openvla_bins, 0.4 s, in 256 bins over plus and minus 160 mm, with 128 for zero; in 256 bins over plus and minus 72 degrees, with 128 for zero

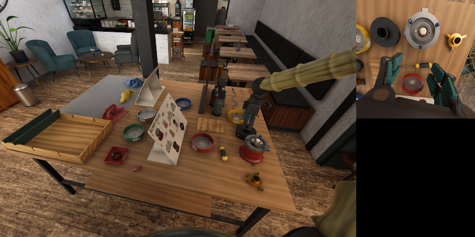R 395 22 851, 1 76 65, -39 60 -70, 70. Base. Head -16 40. Camera 818, 0 -77 -64

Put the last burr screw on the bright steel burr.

50 109 104 128 84 91 159 128 128 128 128 128
